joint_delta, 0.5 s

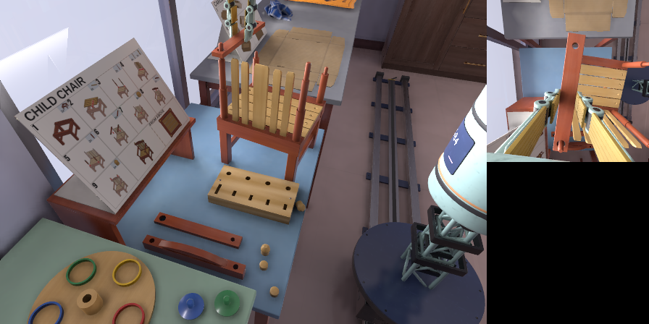R joints 9 38 100 0 43 -91, 803 -123 459, -1 1 -100, -99 14 1, 37. Torso joints 226. Base. Camera 479 778 819, 24 -68 -70, -94 -33 0

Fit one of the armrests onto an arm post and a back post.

R500502503500492500490
